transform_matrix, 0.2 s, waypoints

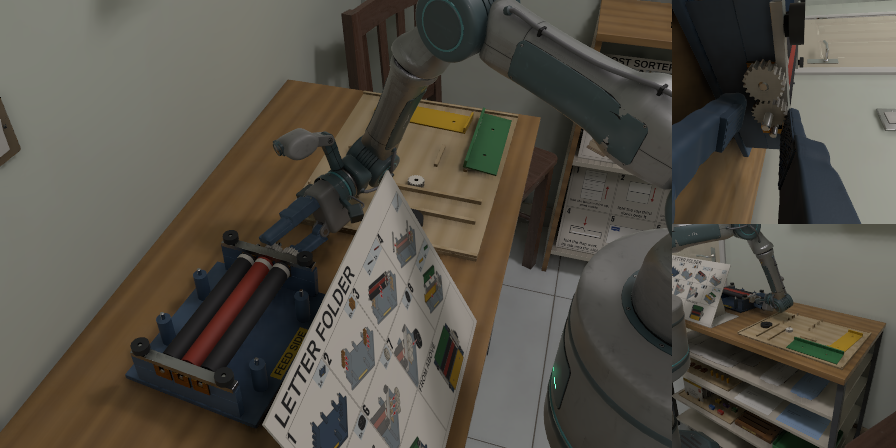R 644 -46 76, 39 91 -13, 33 -1 94, 38. Base. Camera 229 677 816, 29 -70 -65, -93 -36 -3
matrix: -0.859 0.328 0.394 0.644 0.414 -0.010 0.910 -0.046 0.303 0.945 -0.128 0.076; gripper: 0.038
base: 0.000 0.000 0.000

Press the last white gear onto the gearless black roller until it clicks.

matrix: -0.864 0.326 0.384 0.644 0.403 -0.010 0.915 -0.061 0.302 0.945 -0.123 0.077
